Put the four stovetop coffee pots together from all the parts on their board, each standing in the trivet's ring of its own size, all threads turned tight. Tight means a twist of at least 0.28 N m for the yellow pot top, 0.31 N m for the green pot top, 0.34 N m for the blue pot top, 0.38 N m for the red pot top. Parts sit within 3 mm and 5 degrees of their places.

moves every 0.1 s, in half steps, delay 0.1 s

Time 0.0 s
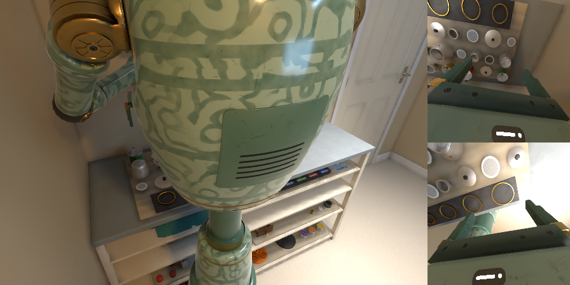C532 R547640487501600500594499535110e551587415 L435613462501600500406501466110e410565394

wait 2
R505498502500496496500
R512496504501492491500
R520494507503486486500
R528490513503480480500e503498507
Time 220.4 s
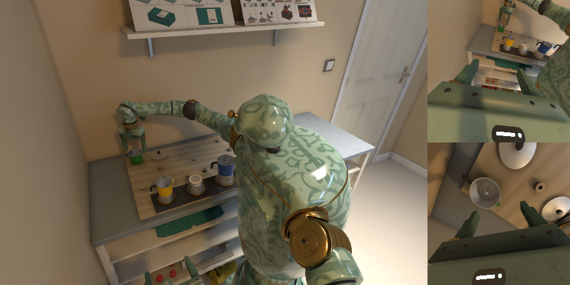C532 R405670496500600500597500477089e476619506 L475638329460531586591500542082e563636255

R474524538500454500500
R484514521500476500500
R494504507501492502500
hold
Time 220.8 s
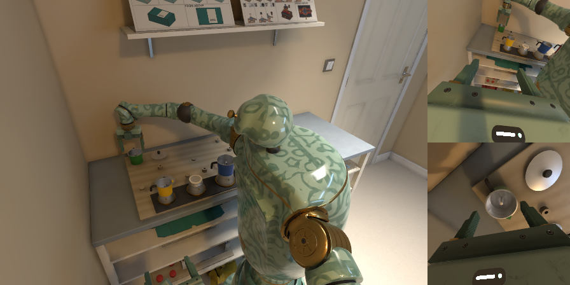C532 R399675504500600499599500512089e471620500 L475638329460531586591500542082e562636255

hold
hold
R507502502
R512506504502500499500
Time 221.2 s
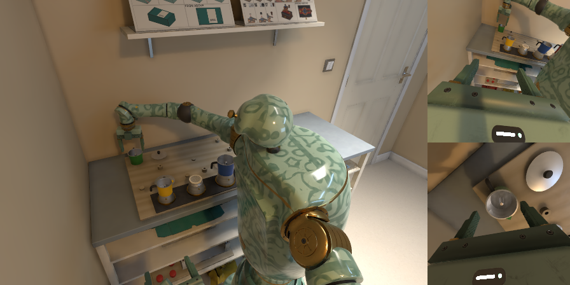C532 R399675504500600500599500513089e471620500 L475638329460531587591500542082e562636255

R510512505
R505516502
R502518499
R500518500
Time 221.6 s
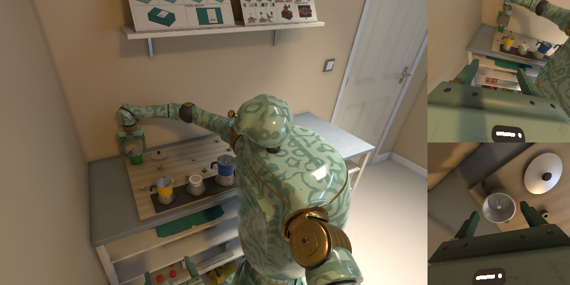C532 R400678504500600501599500513089e473621502 L475638329460531587591500542082e562636255

R500514500
R502510499
R502506499
hold
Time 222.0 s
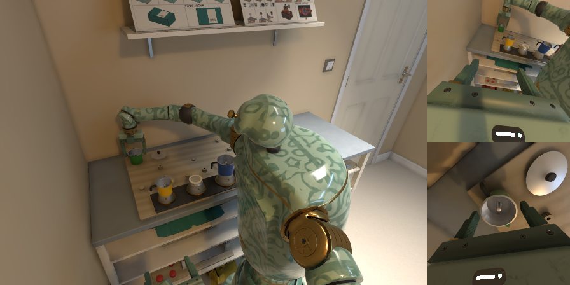C532 R401681504500600501599500513089e473622502 L475638329460531587591500542082e562636255

hold
R500498500500500500460
R500498500500500500460
R500500500500500500460
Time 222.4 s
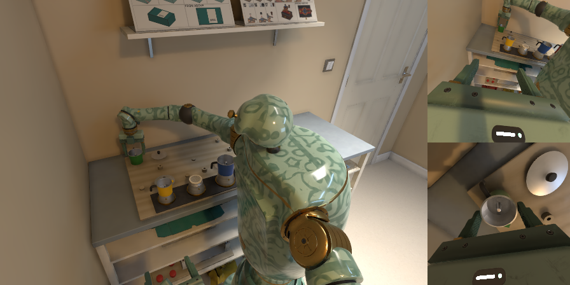C532 R400681504500600501599500513073e473622502 L475638329460531587591500542082e562636255

R500500500500500500490
R500500500500500500490
R502500499500500500490
hold
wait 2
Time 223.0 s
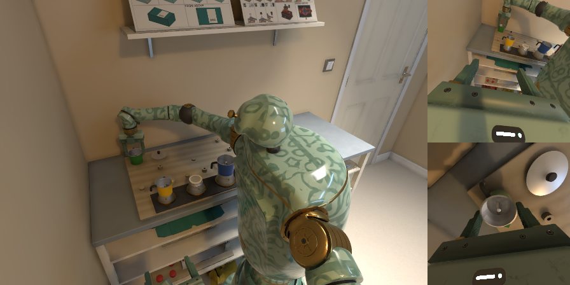C532 R400681504500600501599500513073e473622502 L475638329460531587591500542082e562636255

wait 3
R506476493499492498500
R515452484499480498500
R531436463500466500500
R548434445500456500500
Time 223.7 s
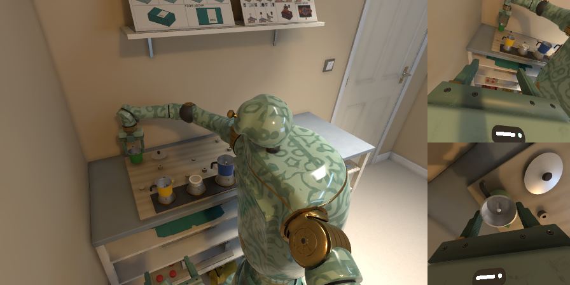C532 R402677503500600500598499520073e474620503 L475638329460531587591500542082e562636255

R557438431500444500500
R563450425499436498500
R566458421499430498500
R567462419497426499500
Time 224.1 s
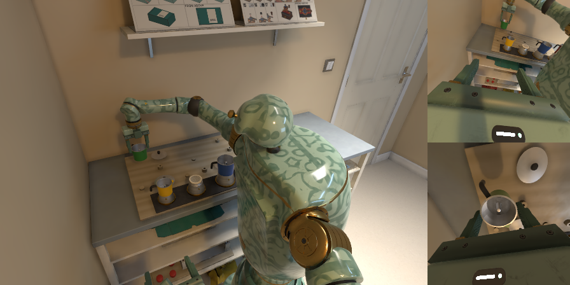C532 R411665491499600501586500551073e482616510 L475638329460531587591500541082e562636255

R569466418497424499500
R570470415499424498500
R570474415499424498500
R569476416499426498500
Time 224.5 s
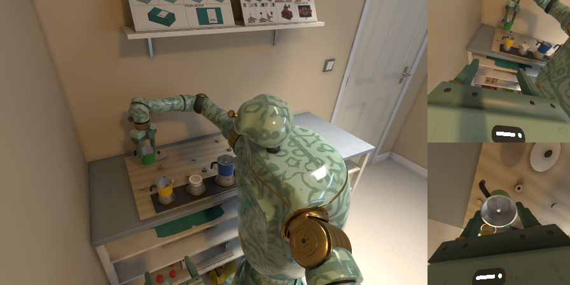C532 R428657471499600501540500592073e486614513 L475638329460531587591500541082e562636255

R570478415499428498500
R570482415499432498500
R569486416499440498500
R564490420499450498500e469482475
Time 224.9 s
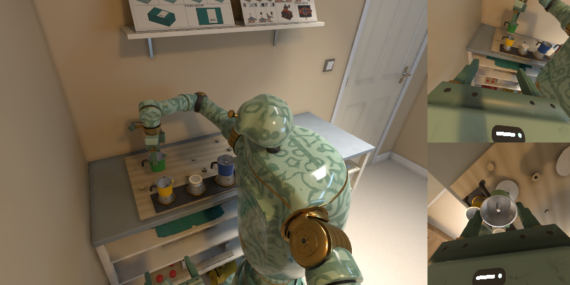C532 R443653453500600501487499599073e484612511 L475638329460531587591500541082e562636255

R554494434499464498500e472484477
R541496450497476499500e478490481
R522498472497488499500e487494488
hold
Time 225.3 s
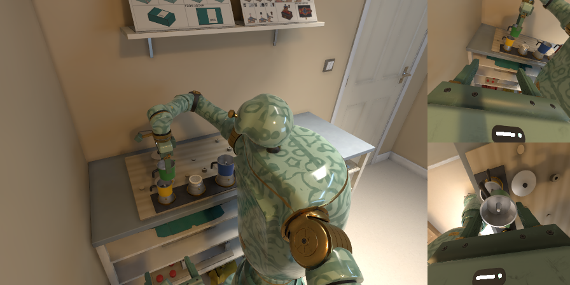C532 R455651439500600501459499591073e478609506 L475638329460531587591500542082e562636255

hold
hold
B499500500
B491498501
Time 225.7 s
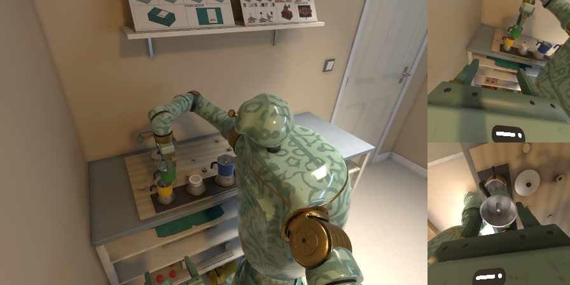C532 R456651438500600500458500591073e478608506 L475638329460531587591500542082e563636255

B477495502
B463492503
B453490504
B449489504
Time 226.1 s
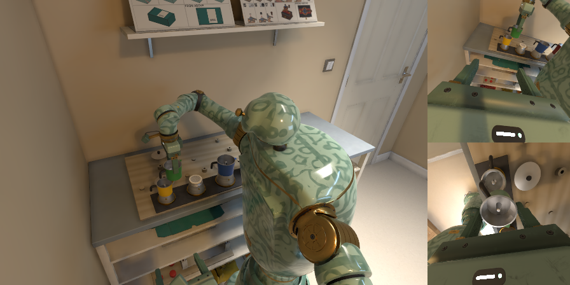C532 R463651441501600500458500591073e485608509 L483638332460531586591500542082e571636259

B453490504
B463493503
B477496502
R497500497
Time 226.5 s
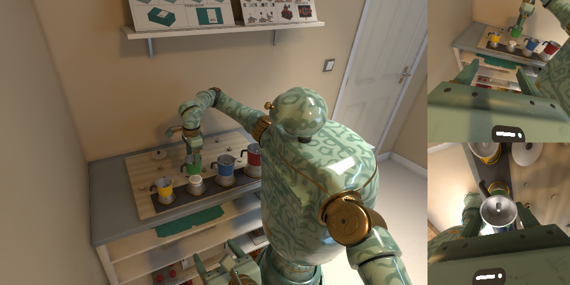C532 R482651450500600500457500590073e502608517 L503637341459531586590501543082e591636268

hold
hold
hold
hold
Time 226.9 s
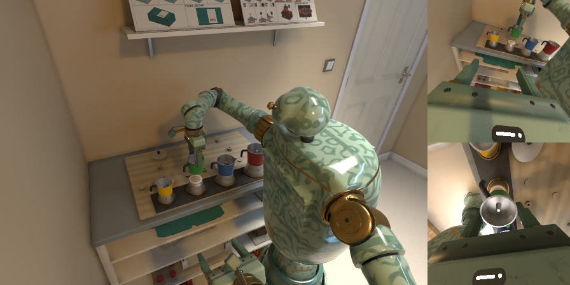C532 R483651450500600500456500590073e504608518 L504638341459531586590500543082e593636269

hold
hold
R494520496 L496508523
R489542494 L493518550500502500500
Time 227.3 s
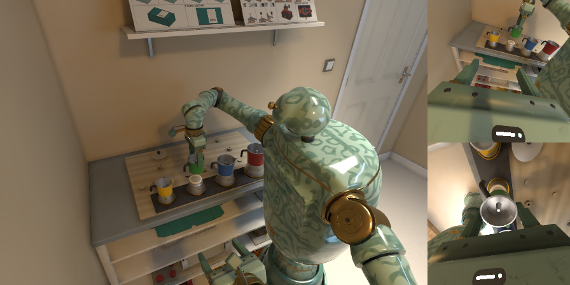C532 R483651450500600500456500590073e504608518 L504638341459531586590500543082e593636269

R485550493 L487528573
R486544492 L483534586500502500503
R493526494 L487536595500504500500
R499508498 L486536597498504501500
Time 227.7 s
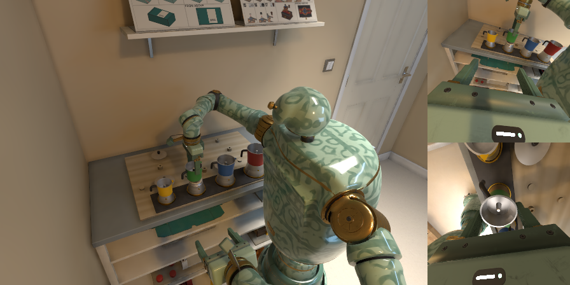C532 R480661449501600500456500590073e502612517 L501644356460531586591500542085e583644272

L486536597498504501500
L486536597500504500500
L485538596500504500500
L483538596500504500503
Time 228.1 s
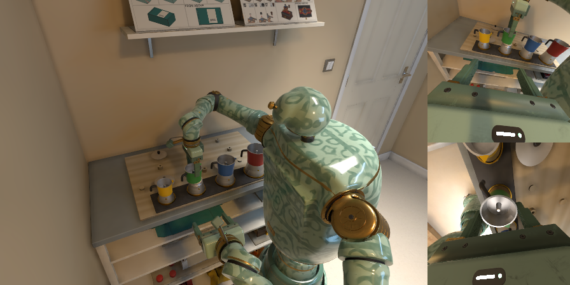C532 R480662448500600500456500590073e502612517 L497652377463531588592500538085e567654279

L484538598500504500500
L484540598498504501500
L483540596498504501500
L484540594500504500500
